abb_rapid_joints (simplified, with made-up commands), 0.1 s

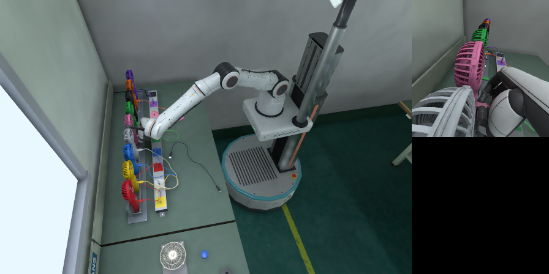R joints -13 57 63 151 -77 -7, 844 -4 62, 47 -10 -88, -23 -97 -1, 0, tips 20 55 152, 27 81 157, 9 63 91, -15 61 81, -31 59 74. Torso joints 479. Base. Camera 688 956 1137, -15 -62 -77, -97 25 -1
MoveAbsJ [-13.0,56.6,63.0,151.0,-77.0,-7.4], v10, fine, tool0;
g_MoveTo 0.0;
Set_thumb [20.1,55.0,151.7];
Set_index [26.7,81.1,156.5];
Set_middle [9.3,63.4,91.2];
Set_ring [-14.6,60.6,81.1];
Set_little [-31.1,58.7,73.8];
Set_torso [479.4];
Set_base [0.0,0.0,0.0];

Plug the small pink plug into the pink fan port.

MoveAbsJ [-13.1,56.9,62.2,151.3,-77.4,-7.8], v40, fine, tool0;
g_MoveTo 5.6;
Set_thumb [24.1,45.0,154.8];
Set_index [24.7,88.1,156.5];
Set_middle [9.3,61.4,103.2];
Set_ring [-14.6,58.6,88.1];
Set_little [-30.1,55.6,83.8];
Set_base [0.0,0.2,0.0];
